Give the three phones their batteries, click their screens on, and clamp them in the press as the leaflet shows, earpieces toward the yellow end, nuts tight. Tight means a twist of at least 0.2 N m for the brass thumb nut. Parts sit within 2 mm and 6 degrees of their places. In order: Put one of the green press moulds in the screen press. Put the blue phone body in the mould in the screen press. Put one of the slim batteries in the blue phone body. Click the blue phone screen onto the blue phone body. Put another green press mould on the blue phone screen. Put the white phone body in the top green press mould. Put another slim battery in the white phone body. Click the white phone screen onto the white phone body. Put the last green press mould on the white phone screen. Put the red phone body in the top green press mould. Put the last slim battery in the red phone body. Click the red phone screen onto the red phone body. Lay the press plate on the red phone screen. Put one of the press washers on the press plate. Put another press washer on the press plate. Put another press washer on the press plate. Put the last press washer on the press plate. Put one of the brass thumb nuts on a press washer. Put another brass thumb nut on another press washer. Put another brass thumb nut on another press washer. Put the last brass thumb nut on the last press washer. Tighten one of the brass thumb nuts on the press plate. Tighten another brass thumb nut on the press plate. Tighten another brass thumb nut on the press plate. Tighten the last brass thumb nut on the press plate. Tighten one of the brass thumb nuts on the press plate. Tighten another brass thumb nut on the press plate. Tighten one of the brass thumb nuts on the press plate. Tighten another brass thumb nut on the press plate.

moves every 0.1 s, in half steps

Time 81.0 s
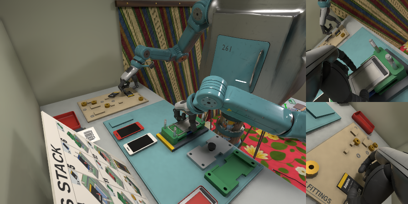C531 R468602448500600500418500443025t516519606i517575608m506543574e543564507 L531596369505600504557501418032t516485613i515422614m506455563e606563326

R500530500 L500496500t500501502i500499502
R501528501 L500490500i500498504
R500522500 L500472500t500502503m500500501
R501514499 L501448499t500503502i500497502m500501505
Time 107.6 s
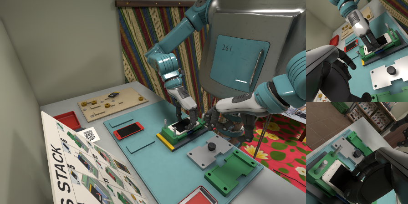C531 R531592369500600499557499417032t515522624i521569625m504570625e505554457 L549571329500600500582500442040t516491616i515415617m506457574e631552307

Rt501507499i500497500m500498500
R500522503t501508499i500496500
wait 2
Rt501507499i500497499
Rt500506500i500498500
R499518504t500505500m500501500 L503500497t500498496i500503496
R500500503t500504500i500499500 L520504493500506500500t500498500i500502500
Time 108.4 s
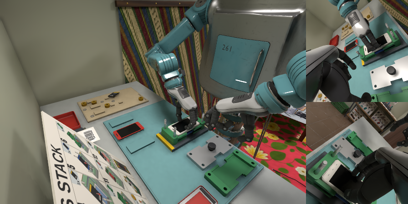C531 R531592369500600499556500417031t515523624i521569625m504568625e505554457 L549571329500600500582500442039t516490615i515416616m506457574e631552307

R500474503t500501500i500501500m500503500 L538516491500514500500t500495500i501505500m500500498
R499430501500502500500t500497500i500503500m500503500 L552544490500524500500t500499499i500501500m500500501
R490402508500506500500 L553572489500532500500t500497498i500503498m500500499
R466416534500514500500 L536594493500536500500t500496498i500504498m500500497
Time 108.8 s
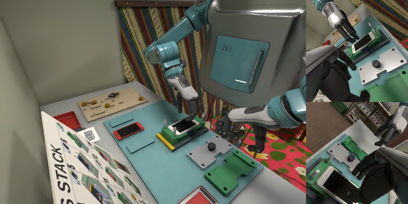C531 R530580369500600500555500416034t515523624i521572625m504572625e501550456 L559580327500600500571500430034t516487614i516420615m506457574e642551308

R438446562501520499500 L517602496500534500500
R419474580501524499500 L504586501500524500500t500503500i500497500m500500502
R415492585501526499500 L501560501500512500500t500501500i500499500m500500502
R418500585503524500500 L503532500t500498500i500502499m500500498
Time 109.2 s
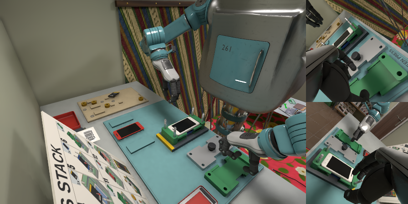C531 R514572385500600500540500408035t515522624i521572625m504572625e498544474 L561598327500600501558501418033t516486613i516420614m506457573e642555311

R422500580503522500500 Lt500502498i500499498m500500501
R435500565500518500500 Lt500501499i500499500
R454500545500514500500 Lt499503498i499496498
R476502524
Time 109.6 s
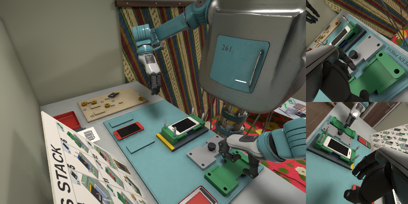C531 R501572398500600500527500404035t515522624i521572625m504572625e499538490 L561599327500600500558500418033t515486612i515420613m506457574e642555311

L499500499i500499499
hold
hold
L499514501
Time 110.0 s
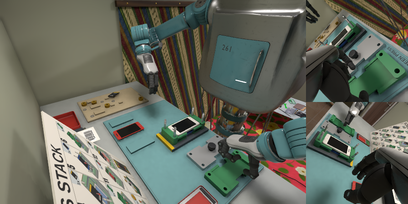C531 R499572399500600501526501404035t515522624i521572625m504572625e499538491 L561599327500600500558500418034t515487611i515419612m506457574e642555311

L499526501
L500530503500502500500
L500528500
L501522499
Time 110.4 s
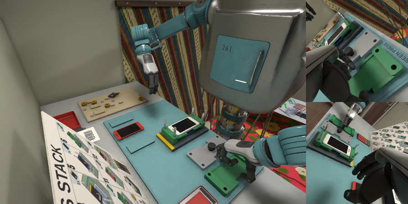C531 R499572399500600501527501404035t515522624i521572625m504572625e499538491 L561605327500600500557500418034t515487611i515419612m506457574e642557313

L500514500
hold
L500502500
Lt501497497i500502496
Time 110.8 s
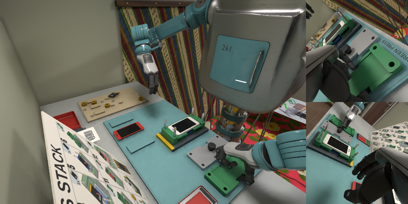C531 R499572399500600501527501404035t515522624i521572625m504572625e499538491 L561607327500600500557500418034t515487611i515419612m506457574e642557313

Lt502492495i501508495
Lt501492497i500503499
Lt500498499i500502499m500500499
Lt499498500i500502499m500500498
Lt500497499i501504498m500500497
Lt501495498i501505498m500500497
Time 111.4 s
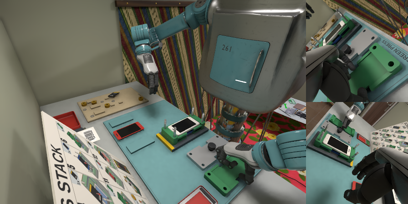C531 R499572399500600501527501404035t515522624i521572625m504572625e499538491 L561607327500600500557500418028t516483607i516424608m506457571e642557313

Li501506498m500500497
Lt501494498
Lt500493498i501507498m500499498
Li501508498m500499498
hold
Lt500492497i501509497m500500498
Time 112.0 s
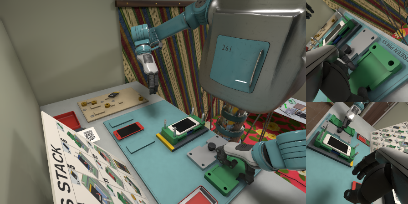C531 R499572399500600501527501404035t515522624i521572625m504572625e499538491 L561607327500600500557500418028t517482607i516423608m506456568e642557313

hold
Lt500490498i501510497m500500498
L500498500t500490497i502511496m500500498
L500482500
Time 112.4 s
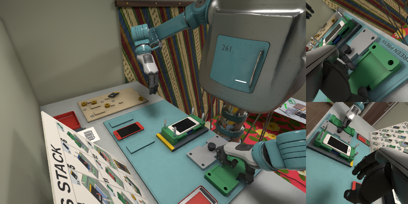C531 R499572399500600501527501404035t515522624i521572625m504572625e499538491 L561607327500600500557500418028t517482607i516423608m506456565e642557313

L500460500t500489497i502512496m500500498
L499430499
L497404500
L491390513
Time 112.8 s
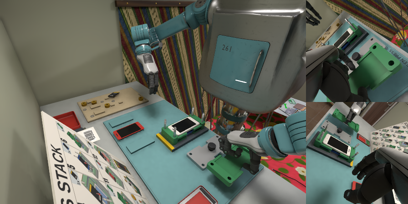C531 R499572399500600501527501404035t515522624i521572625m504572625e499538491 L560593327500600500557500418028t517482607i516423608m506456564e641553310

L480392531
L459420560e433506499
L440454586
L431480600
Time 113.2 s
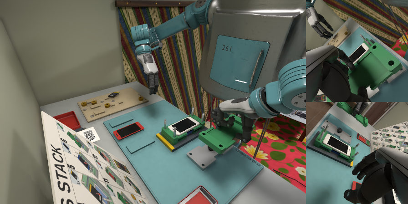C531 R500572399500600501527501404035t515522624i521572625m504572625e499538491 L552576339500600500557500418028t517482607i516423608m506456564e628553309

L430492601
L430498604
L431502602
L442516585
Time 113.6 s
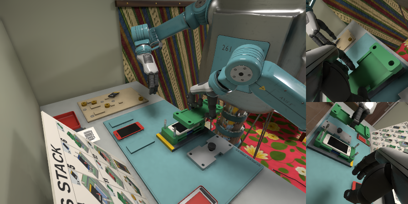C531 R499572399500600501527501404035t515522624i521572625m504572625e499538490 L537575360501600500557500418028t517482607i516423608m506456564e608557317

L458532561
L478538534
L491532513
L499518501
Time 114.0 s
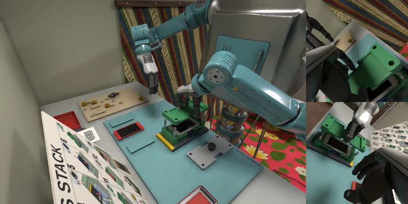C531 R499572399500600501527501404035t515522624i521572625m504572625e499538491 L531582369500600500557500418028t517482607i516423608m506456564e603560323

L500506500
hold
hold
hold
L500502497501502499500
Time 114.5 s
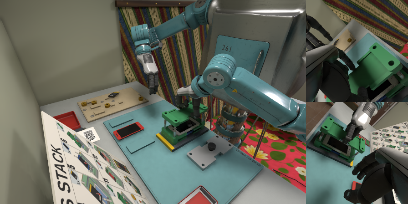C531 R499572399500600501527501404035t515522624i521572625m504572625e499538491 L531583369500600500557500418028t517482607i516423608m506456564e604560323

L500504494
L500506497501502499500
L500510500
L500512500
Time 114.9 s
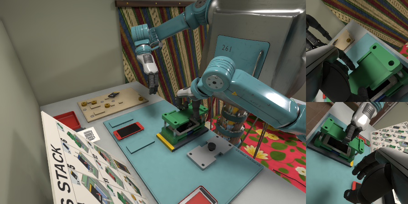C531 R499572399500600501527501404035t515522624i521572625m504572625e499538491 L531584368501600501556501417028t517482607i516423608m506456564e604560323

L500512500
L500512500
L500510500
L500510500
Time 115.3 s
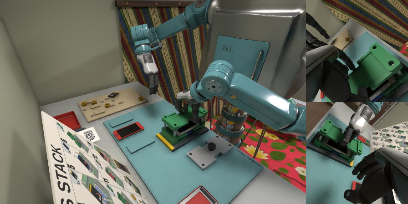C531 R499572399500600501527501404035t515522624i521572625m504572625e499538491 L531587368501600501556501417028t517482607i516423608m506456564e605561324

L500512500
L500512500
L500510500
L500510500
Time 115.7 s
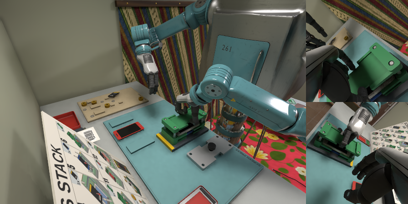C531 R499572399500600501527501404035t515522624i521572625m504572625e499538491 L531589368501600501556501417028t517482607i516423608m506456564e605562324

L500512500
L500512500
L500510500
L500510500
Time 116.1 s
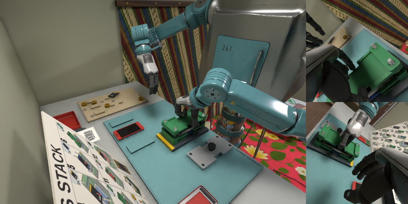C531 R499572399500600501527501404035t515522624i521572625m504572625e499538491 L531592368501600501556501417028t517482607i516423608m506456564e606562324

L500512500
L500512500
L500510500
L500510500
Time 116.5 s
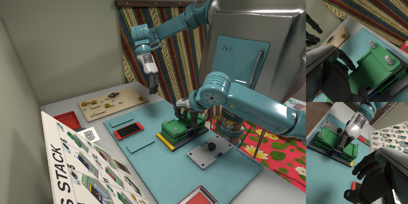C531 R499572399500600501527501404035t515522624i521572625m504572625e499538491 L531594368501600501556501417028t517482607i516423608m506456564e607563325

L500510500
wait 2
Lt499490497i501511497m500499499
Lt500496499i501505499
Lt500501500i500499500m500501500
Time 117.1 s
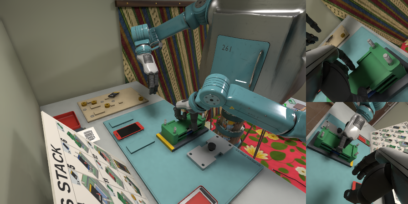C531 R500572399500600501527501404035t515522624i521572625m504572625e499538491 L531595368501600501556501417028t517482607i516423608m506455563e607563325

L500498500m500501501
Lt499502501i499498501
Lt500502501m500500503
Li500499500m500500506
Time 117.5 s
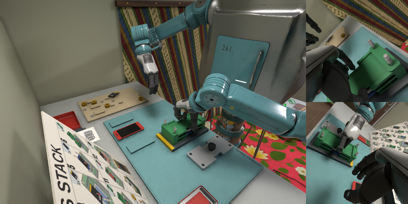C531 R499572399500600501527501404035t515522624i521572625m504572625e499538491 L531595368501600501556501417030t516484608i516421609m506456565e607563325

L500498500t499504503i500497503m500501507
L500496500m500500506
L500492500t499503503i499497505m500500505
L500490500t499502502i499499502
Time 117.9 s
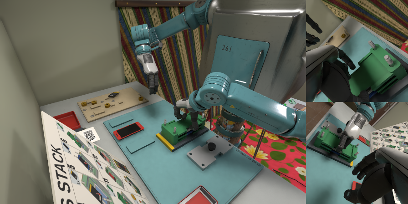C531 R499572399500600501527501404035t515522624i521572625m504572625e499538491 L531594368501600501556501417036t515488611i515418613m506457573e607563325

L500474500t500503505i500497505
L500454497t500502504e487492496
L499434480
L496424456t500501502
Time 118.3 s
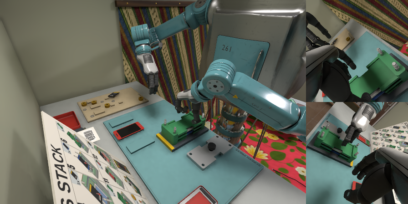C531 R499572399500600501527501404035t515522624i521572625m504572625e499538491 L531583365501600501556501417040t515490616i515415617m506456574e605561323

L493442418t500501501
L491474391
L491496376499498499500
L491502373
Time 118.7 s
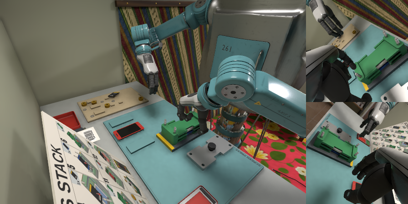C531 R499572399500600501527501404035t515522624i521572625m504572625e499538491 L530578342501600501556500417041t515491616i515415617m506456574e606554315

L491502373
L490500374499500501500
L488512376
L490528380499498501500
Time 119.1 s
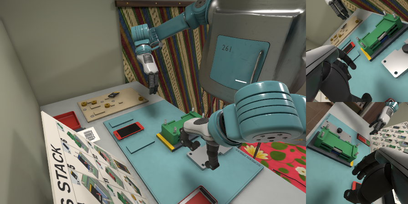C531 R500572399500600501527501404035t515522624i521572625m504572625e499538491 L528579316501600501556501417041t515491616i515415617m506456574e606547309

L492554401
L494578424
L496582453
L499570480
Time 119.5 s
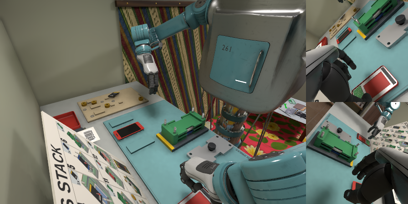C531 R499572399500600501527501404035t515522624i521572625m504572625e499538491 L527594301500600501557501418041t515491616i515415617m506456574e601545309

L500542497
L499516501
L500504500497500500500
L500502500
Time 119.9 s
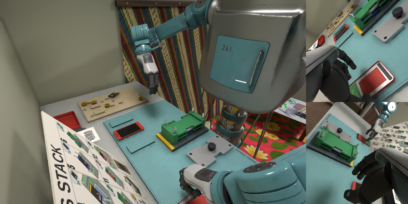C531 R499572399500600501527501404035t515522624i521572625m504572625e499538491 L527598301500600500557500418041t515491616i515415617m506456574e601546310

hold
L499510501
L499522501
L500530500
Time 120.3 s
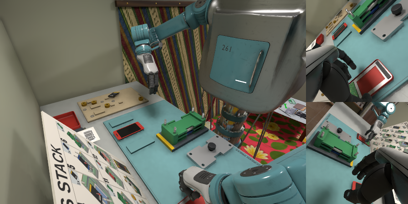C531 R499572399500600501527501404035t515522624i521572625m504572625e499538491 L527601301500600500557500418041t515491616i515415617m506456574e600546311

L501528499
L500522500
L500516500t500498498i500502498
L500510500t500497500i500503500
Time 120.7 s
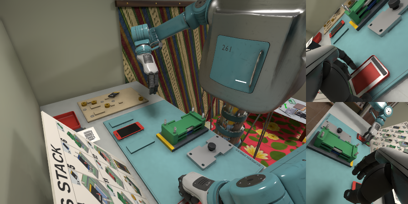C531 R499572399500600501527501404035t515522624i521572625m504572625e499538491 L527605301500600500557500418039t515490616i515416616m506456574e599547312

L500506500t500499498i500501498
hold
L500504500t500496493i500503493
Lt501491492i501509492
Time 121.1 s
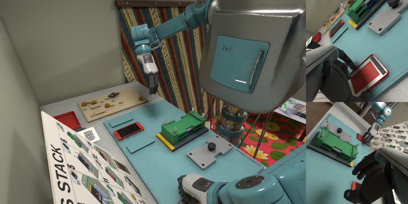C531 R499572399500600501527501404035t515522624i521572625m504572625e499538491 L527606301500600500557500418035t516488611i516419612m506456574e599547312

Lt502488493i501508496
Lt500498502i500502502
Lt498499504i500504503m500500498
Lt498498503i500506500m500500497
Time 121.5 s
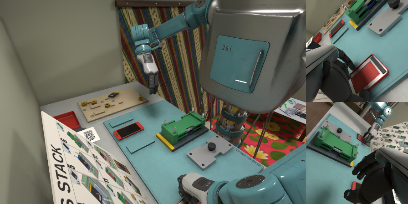C531 R500572399500600501527501404035t515522624i521572625m504572625e499538491 L527605301500600500557500418032t516485612i516421612m506456573e599547312

Lt499496498i501505497m500500497
Lt499497497m500500498
hold
L500502500t499496499m500500499
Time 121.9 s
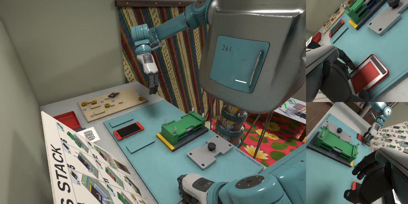C531 R499572399500600501527501404035t515522624i521572625m504572625e499538491 L527606301500600500557500418032t515486610i516421610m506456570e599547312

hold
Lt500494499i500506499m500500499
hold
L500500500t500496499i500504499
L500496500t500499500i500501500
L500494500t500501501i500499501m500500501
Lt499501502i500498503
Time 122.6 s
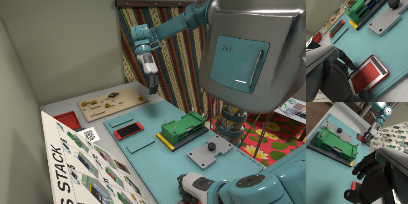C531 R499572399500600501527501404035t515522624i521572625m504572625e499538491 L527605301500600500557500418033t515486610i515420611m506456570e599547312

L500494500t500503505i500496506
L500488500t500503505i500496506m500500502
L500480500m500500503
L500478500m500500503
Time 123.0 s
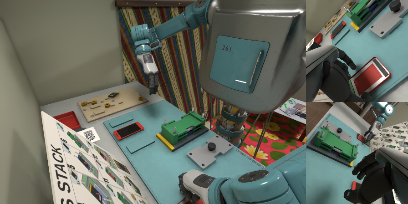C531 R499572399500600501527501404035t515522624i521572625m504572625e499538491 L527602301500600500557500418039t515490615i515416617m506457572e600547312

L500478500t500502501
L500476500m500500501
L500480500m500500501
hold
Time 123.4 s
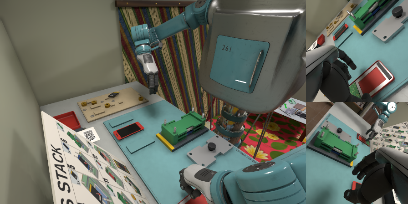C531 R499572399500600501527501404035t515522624i521572625m504572625e499538491 L527598301500600500557500418040t515491616i515416617m506457574e601546311

hold
hold
L499512501
L499524501500498500500
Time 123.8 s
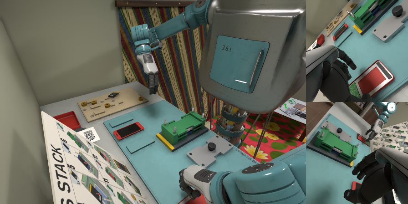C531 R500572399500600501527501404035t515522624i521572625m504572625e499538491 L527600301500600500557500418040t515491616i515416617m506457574e600546311

L500530500
L500528500
L500522500
L500516500t500498499i500501499
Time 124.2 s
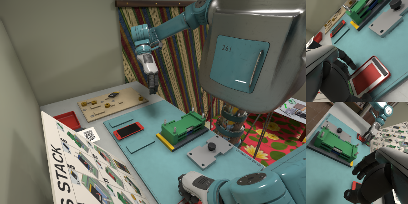C531 R499572399500600501527501404035t515522624i521572625m504572625e499538491 L527605301500600500558500418040t515491616i515416617m506457574e599547312

L500510500t500496500i500503500m500500499
L500506500t500499498i500501498m499500500
L500504500t500497500i500502500
Lt501492499i501507499m500500498
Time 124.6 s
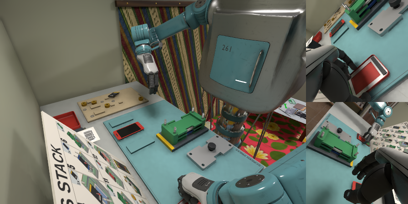C531 R500572399500600501527501404035t515522624i521572625m504572625e499538491 L527606301500600500558500418038t515490615i515417616m506457574e599547313

Lt501485498i501514497m501500497
Lt501480496i502519495m501500497
Lm500500497
Li502516496m500500497
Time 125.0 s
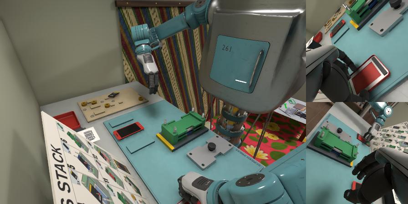C531 R500572399500600501527501404035t515522624i521572625m504572625e499538491 L527605301500600500558500418031t515485614i516422615m506456570e599547313

Lt501488497i501510497m500500497
Lt501487497i501511497m500500497
Lt501486497i502512497m500500497
Lt501485496i502513496m500500497
hold
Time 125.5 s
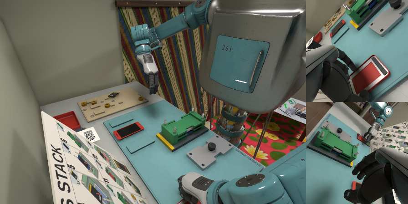C531 R500572399500600501527501404035t515522624i521572625m504572625e499538491 L527605301500600500558500418031t515485613i516422614m506456566e599547313

Lt501484496i502515495m500499498
hold
hold
L503488500
L501464501
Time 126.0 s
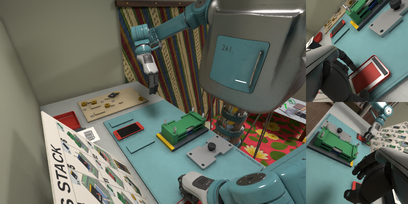C531 R499572399500600501527501404035t515522624i521572625m504572625e499538491 L527604301500600500558500418032t515485613i516422614m506455564e599547312

L500428503501500499500
L499402510503500497500
L502394534503500497500
L504400563503500497500
